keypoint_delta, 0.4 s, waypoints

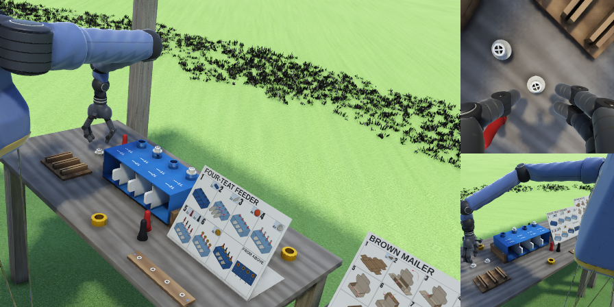R -475 1006 2107, 0 100 0, -99 0 13, 52, tips 0 -38 177, 15 36 178, -15 36 178. Base. Camera 1093, 6 43 90, 99 -14 0

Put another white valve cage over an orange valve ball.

R505566502505500500496499501t500500499i500500500m500500500 B500500500
